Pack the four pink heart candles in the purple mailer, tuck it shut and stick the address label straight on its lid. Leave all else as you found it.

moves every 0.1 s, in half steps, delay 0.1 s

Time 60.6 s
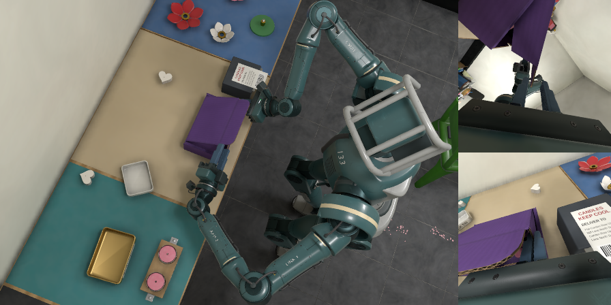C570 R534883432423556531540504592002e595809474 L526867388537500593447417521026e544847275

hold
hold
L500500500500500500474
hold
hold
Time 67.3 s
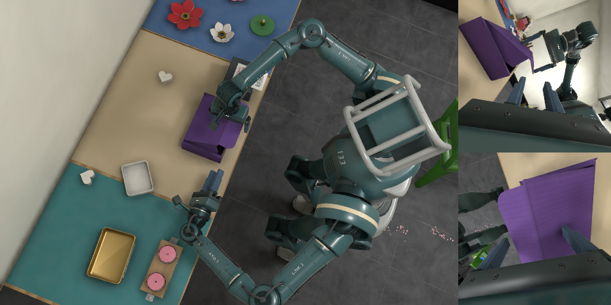C570 R529876410508600497407508537105e583809456 L520873366537501593547413482037e553852265

R491512504509500523488
R493514504512500528500
R493518504513500530491
R489516505513500532500
R489516505513500532490
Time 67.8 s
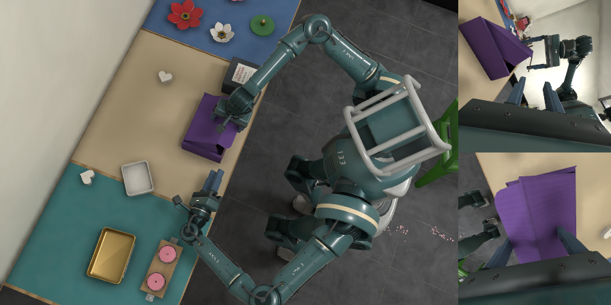C570 R526879411480598508409479536086e587802457 L520873366537500593547413482037e553853265

R485514507514500534500
R487516507513500532490
R485514507513500532490
R485514505510500528490
R485514507508500517490
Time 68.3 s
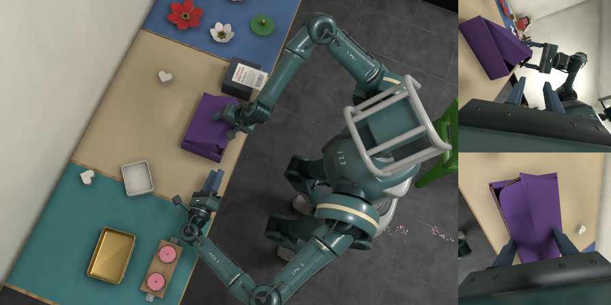C570 R522881413450584520422446532065e588796452 L521873366537500593547413482037e553853265

R489518506502500502492
R493520504494500483500
R498524502486500466500 L498502500
R502522502485500458500
R504512501485500458500
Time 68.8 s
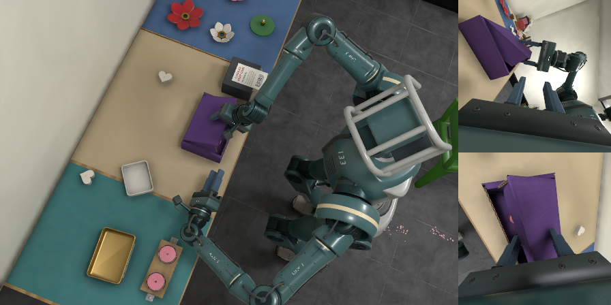C570 R521883413460590516416457534058e587800454 L520873366537501593547413482037e553853265

R504508499487500468500
R502506500
hold
R500500500500500500500
hold
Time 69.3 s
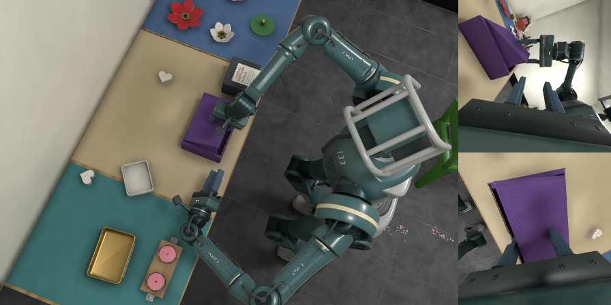C570 R521883413472595511411470535057e586803456 L520873366537501593547413482037e553853265

hold
hold
hold
R500508500496500491500
R502516500494502483503
R504524499498502490500
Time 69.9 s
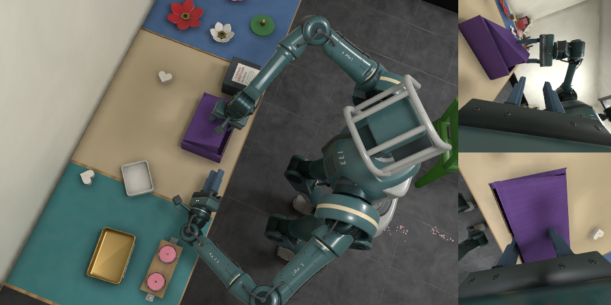C570 R522884413477597509410476536061e585805456 L521873366537501593547413482037e553853265

R504526499500500500510
R507520496496500491500
R511510495491500475519
R519508494489500468500
R521510491487500470515
